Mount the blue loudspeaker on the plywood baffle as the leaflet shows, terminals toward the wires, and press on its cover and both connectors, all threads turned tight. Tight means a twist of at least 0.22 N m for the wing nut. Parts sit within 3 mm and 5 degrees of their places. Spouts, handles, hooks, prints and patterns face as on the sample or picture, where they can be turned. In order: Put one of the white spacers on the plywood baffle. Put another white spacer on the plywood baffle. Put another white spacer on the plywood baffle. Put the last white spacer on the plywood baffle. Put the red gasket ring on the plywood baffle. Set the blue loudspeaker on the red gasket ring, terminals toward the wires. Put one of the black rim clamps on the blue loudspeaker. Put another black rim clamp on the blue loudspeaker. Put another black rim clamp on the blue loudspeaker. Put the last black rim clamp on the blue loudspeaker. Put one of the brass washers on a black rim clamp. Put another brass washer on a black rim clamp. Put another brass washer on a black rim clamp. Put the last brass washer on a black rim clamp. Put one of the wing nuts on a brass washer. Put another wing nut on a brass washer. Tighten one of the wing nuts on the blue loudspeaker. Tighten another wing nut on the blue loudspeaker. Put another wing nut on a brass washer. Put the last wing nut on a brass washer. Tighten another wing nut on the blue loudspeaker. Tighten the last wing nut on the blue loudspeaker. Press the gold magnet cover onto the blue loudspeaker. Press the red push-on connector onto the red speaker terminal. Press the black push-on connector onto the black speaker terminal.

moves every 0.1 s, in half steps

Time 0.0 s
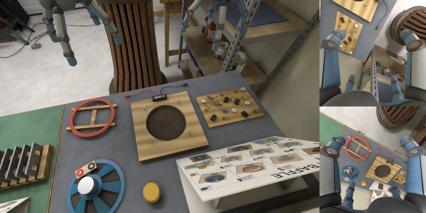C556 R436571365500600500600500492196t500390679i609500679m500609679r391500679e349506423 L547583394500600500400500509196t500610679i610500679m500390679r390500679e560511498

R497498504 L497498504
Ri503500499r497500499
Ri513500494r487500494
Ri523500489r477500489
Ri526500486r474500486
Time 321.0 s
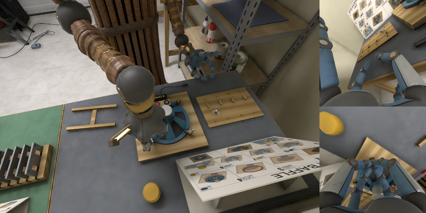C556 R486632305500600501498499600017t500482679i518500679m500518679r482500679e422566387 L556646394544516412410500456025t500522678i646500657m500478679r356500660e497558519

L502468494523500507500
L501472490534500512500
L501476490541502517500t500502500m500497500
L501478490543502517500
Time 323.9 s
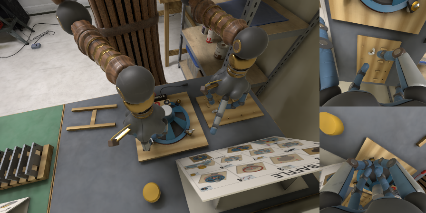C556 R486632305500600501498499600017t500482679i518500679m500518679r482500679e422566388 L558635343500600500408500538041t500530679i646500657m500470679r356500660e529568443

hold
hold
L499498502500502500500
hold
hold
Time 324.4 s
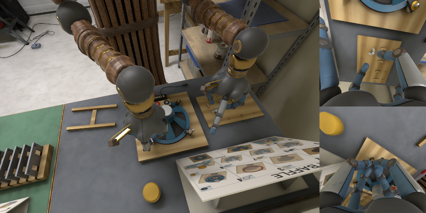C556 R486632305500600501498499600017t500482679i518500679m500518679r482500679e422566388 L558635343500600500408500539041t500530679i646500657m500470679r356500660e529568443

L499518502
L499538502
L499544502
L502540501
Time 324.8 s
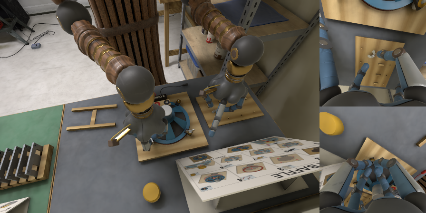C556 R486632305500600501498499600017t500482679i518500679m500518679r482500679e422566388 L558642343500600501408500539041t500530679i646500657m500470679r356500660e529568443

L499536502
L499530502
L499516502
hold
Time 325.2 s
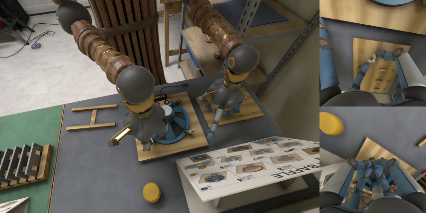C556 R486632305500600501498499600017t500482679i518500679m500518679r482500679e422566388 L558648343500600500408500539041t500530678i646500657m500470678r356500660e529568443

Lt500495501m500504501r498500498
Lt500490501m500510501
Lt500488500m500511500
L499504504500498500500t500494499m500506499
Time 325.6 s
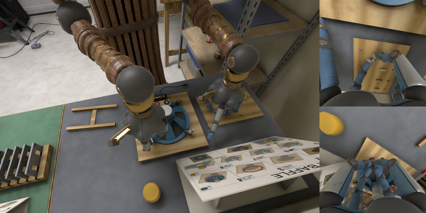C556 R485632305500600501498499600017t500482679i518500679m500518679r482500679e422566388 L558648343500600500408500539026t500522679i646500657m500477679r357500661e529568443

L499504504t500497498i498500501m500505497r498500498
Lt500496497i494500505m500508496r502500502
Li493500506m500507496r505500504
Lt500495498i492500506m500508497r506500505
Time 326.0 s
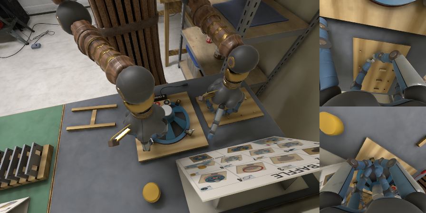C556 R486632305500600501498499600017t500482679i518500679m500518679r482500679e422566388 L558648343500600500407500538024t500521679i642500661m500478679r360500663e529568443

Li492500506r506500505
Li492500506r505500504
Li492500505
Li492500505
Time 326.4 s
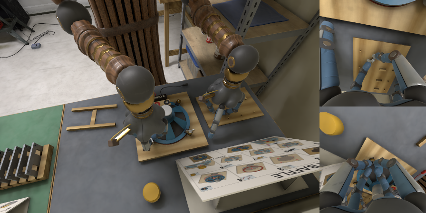C556 R486632305500600501498499600017t500482679i518500679m500518679r482500679e422566388 L558648343500600500407500538024t500521679i632500669m500478679r366500668e529568443

Li493500504
Li493500504r501500501
hold
L499498504
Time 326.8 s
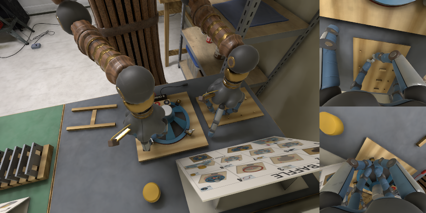C556 R486632305500600501498499600017t500482679i518500679m500518679r482500679e422566388 L558648343500600500407500538024t500521679i623500673m500478679r368500669e529568443

L499492504
L499484502m500506497
L498478501t500497499i503500498m500503499r498500498
L498472501i505500497m500501500r496500497
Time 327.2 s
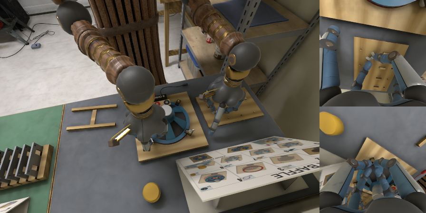C556 R486632305500600501498499600017t500482679i518500679m500518679r482500679e422566388 L558646343500600500407500538015t500517677i622500674m500483677r368500669e529568443

L499464502i507500496r497500497
L498466512500496500500t500498502i522500485m500501502r487500489
L498482514t500501501i519500486m500499501r489500491
L500494508500498500500i514500489m500498501
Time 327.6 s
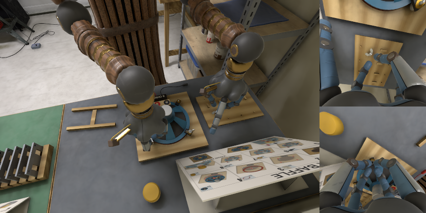C556 R486632305500600501498499600017t500482679i518500679m500518679r482500679e422566388 L558640345500600500407500536015t500517679i641500662m500483678r358500660e528569445

Lt500499500m500501500
L500500500t500495498i499500501m500505498r502500502
Lt500499500i499500501m500500501r502500502
Lt500499500i501500500m500501500r499500499
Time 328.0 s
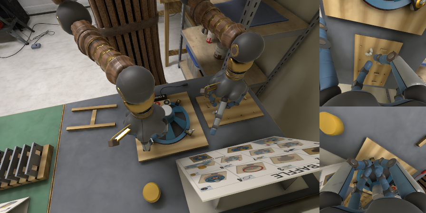C556 R486632305500600501498499600017t500482679i518500679m500518679r482500679e422566388 L558640345500600500407500536011t500515678i644500659m500485678r356500659e528569445

Lt500502501m500498501
L498494512500496500500t500499500m500502499r499500499
L497488524500490500500t500500501m500500501r498500498
L496490547500478500500t500498499m500502499r498500498
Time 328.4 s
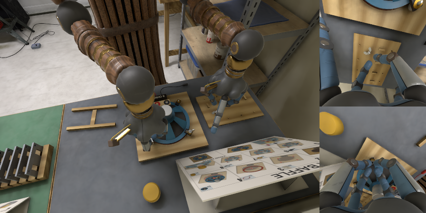C556 R486632305500600501498499600017t500482679i518500679m500518679r482500679e422566388 L558638347500600500405500533012t500515679i645500658m500484678r356500660e527569447

L495496572500466500500t500501500m500500501r497500497
L495502584500462500500
L497504587500460500500t500501501
L495504586500460500500
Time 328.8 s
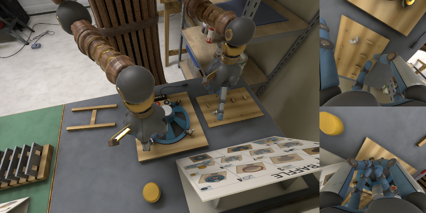C556 R486632305500600501498499600017t500482679i518500679m500518679r482500679e422566388 L557638364500600499400500505013t500516679i645500659m500484679r357500660e520572462

L495504586502460501500
L495504586502460501500
L495502584501460498500
L495504578493464496500
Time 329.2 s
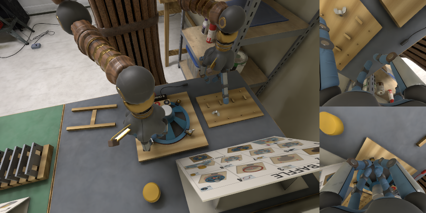C556 R486632305500600501498499600017t500482679i518500679m500518679r482500679e422566387 L556639383500600499404500473012t500516679i645500659m500484679r357500660e512572478

L496508570483470493500
L494510553471478487500
L495510532460488481500
L496510520454496478500
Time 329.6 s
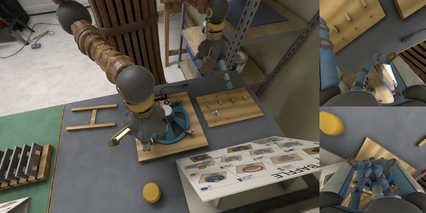C556 R486632305500600501498499600017t500482679i518500679m500518679r482500679e422566387 L555641394510597479410500457012t500516679i645500659m500484679r357500660e498566500

L496510513454498478500
L495510509454498478500
L496512505455500476500
L496512505455500476500
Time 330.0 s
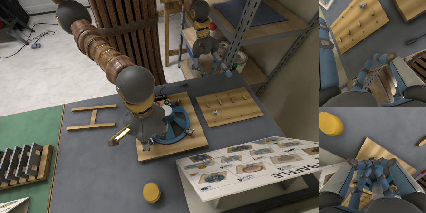C556 R486632305500600501498499600017t500482679i518500679m500518679r482500679e422566387 L555643395526582449411500455012t500516679i645500659m500484679r357500660e487556517

L496512505456500478500
L496512505456502478500
L497512503457502477500
L499514504457500477500
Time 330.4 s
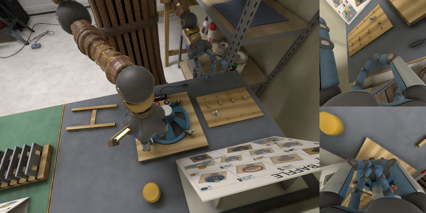C556 R486632305500600501498499600017t500482679i518500679m500518679r482500679e422566387 L556645395537556426411500455012t500516679i645500659m500484679r357500660e488552526

L498516501457500477500
L498516501456500478500
L497514503460500480500
L498512501466500481500e528532454
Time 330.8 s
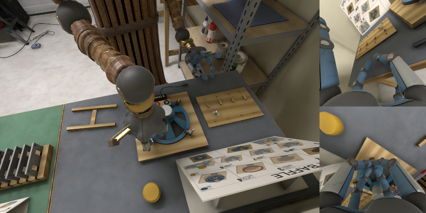C556 R486632305500600501498499600017t500482679i518500679m500518679r482500679e422566387 L556647395544523413411500455012t500516679i645500659m500484679r357500660e496556523

L498512499477500487500e519526458
L500512500487500494500e513518471
L499508502494502498500
L498504501496500499500
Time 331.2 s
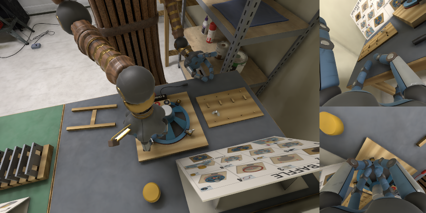C556 R486632305500600501498499600017t500482679i518500679m500518679r482500679e422566387 L556649395544510411410500456012t500516679i645500659m500484679r357500660e500560516

L499502502
hold
hold
hold
hold
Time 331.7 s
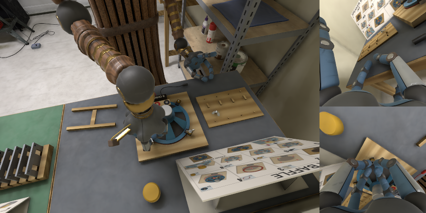C556 R486632305500600501498499600017t500482679i518500679m500518679r482500679e422566387 L556650395545509411411500455012t500516679i645500659m500484679r357500660e500561515

hold
hold
L498484499t500504500m500496500
L498468499504500501500t500509500m500491500
L501466498519502506500t500511500m500489500
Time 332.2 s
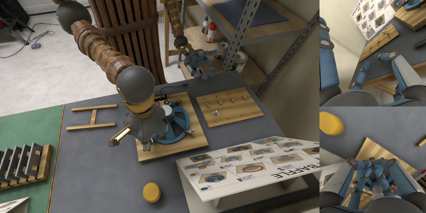C556 R486632305500600501498499600017t500482679i518500679m500518679r482500679e422566387 L556646394545512411411500455023t500522679i645500659m500479679r357500660e498559518

L502470494532502512500
L502474492537500515500
L501478490539500516500
L501480490541502517500
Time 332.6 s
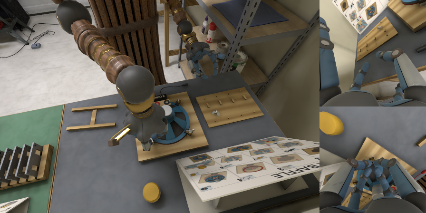C556 R486632305500600501498499600017t500482679i518500679m500518679r482500679e422566387 L556641392541542419410503456035t500528679i645500659m500473679r357500660e491553526

L502482488543504517500
L503484489543504517500
L503484489543502517500e494518465
L503484490543502517500e509526457
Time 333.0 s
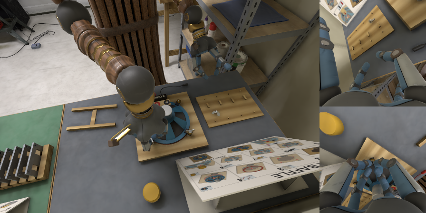C556 R486632305500600501498499600017t500482679i518500679m500518679r482500679e422566387 L557638390532571437409505460035t500528679i645500659m500473679r357500660e486554522

L503484489540504519500e521534444
L503486484542504519500e535542431
L503486482544504520500
L504486478546506520500
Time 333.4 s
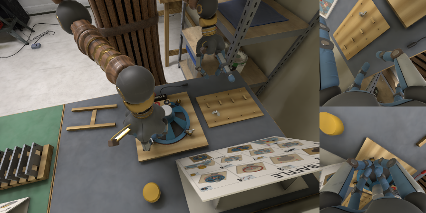C556 R486632305500600501498499600017t500482679i518500679m500518679r482500679e422566387 L557636387518591462407504464035t500528679i645500659m500473679r357500660e493562508

L504486472547510518500
L505486464547514518500
L504490453542520519500
L501492442537526517500
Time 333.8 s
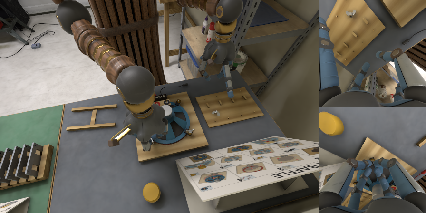C556 R486632305500600501498499600017t500482679i518500679m500518679r482500679e422566387 L558633379503600492402502478035t500528679i645500659m500473679r357500660e509571482

L499496422524536509500
L497502405510546503500
L495504398502548501500
L495504398500548500500
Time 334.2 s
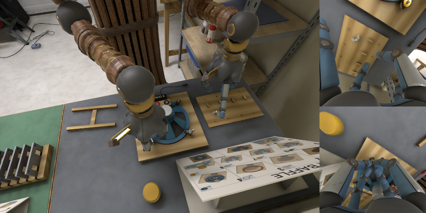C556 R486632305500600501498499600017t500482679i518500679m500518679r482500679e422566388 L557634359500600501401500512035t500528679i645500659m500473679r357500660e522572459

L495504405499546502500
L496504415498542501500
L498502439498530499500
L498500466498518499500
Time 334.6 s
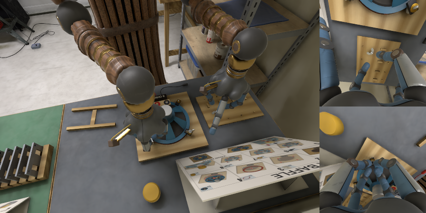C556 R486632305500600501498499600017t500482679i518500679m500518679r482500679e422566388 L557635342500600501408499539035t500528679i645500659m500473679r357500660e529568443

L497500482498510501500
L498498491498506501500
L499498498498502499500
hold
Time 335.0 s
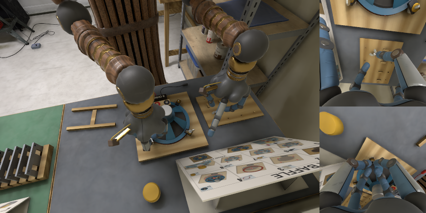C556 R486632305500600501498499600017t500482679i518500679m500518679r482500679e422566388 L557635340500600500410500543035t500528679i645500659m500473679r357500660e530568441

hold
hold
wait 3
L499516502
L501534502500498500500
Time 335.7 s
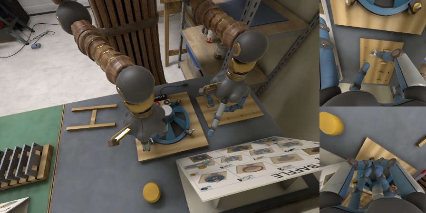C556 R486632305500600501498499600017t500482679i518500679m500518679r482500679e422566388 L557637340500600500410500543035t500528679i645500659m500473679r357500660e530568441

L502540501
L500538500498498499500
L499534502
L499528504
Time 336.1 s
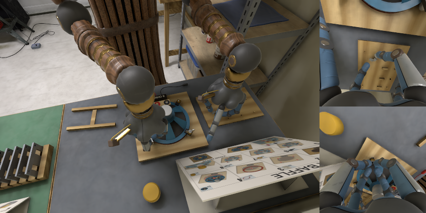C556 R486632305500600501498499600017t500482679i518500679m500518679r482500679e422566388 L557646340500600500409500541035t500528679i645500659m500473679r357500660e530568440

L499514502500500500500
hold
hold
Lt500496500m500504500r497500497
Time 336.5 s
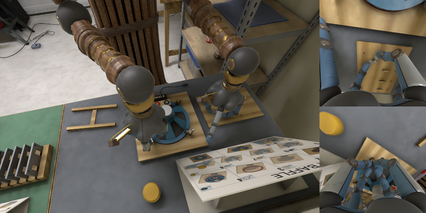C556 R486632305500600501498499600017t500482679i518500679m500518679r482500679e422566388 L557648340500600500409500541035t500527679i645500659m500473679r357500660e530568440

Lt500491500m500509500
Lt500487500m500513500
Lt500494499m500505499r497500497
Lt500498497i499500500m500505496r498500498
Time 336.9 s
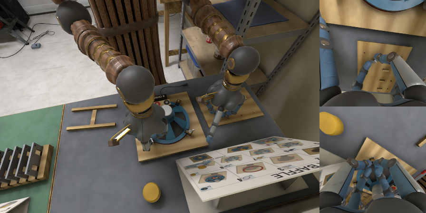C556 R485632305500600501498499600017t500482679i518500679m500518679r482500679e422566388 L557647340500600500409500541018t500518679i645500659m500481680r358500661e530568440

Lt500493496i496500504m500513493r502500502
Lt500492497i492500506m500513495r506500505
L499500504t500492498i493500506m500512496r507500506
Lt500492497i492500506m500512495r507500506
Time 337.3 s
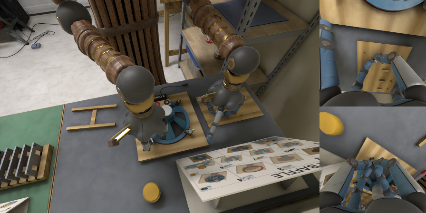C556 R486632305500600501498499600017t500482679i518500679m500518679r482500679e422566388 L557647340500600500409500541017t500518679i636500666m500482680r364500666e530568440

Li492500505r506500504
Lt500492496i493500505r505500503
Li494500504r503500502
Li493500504
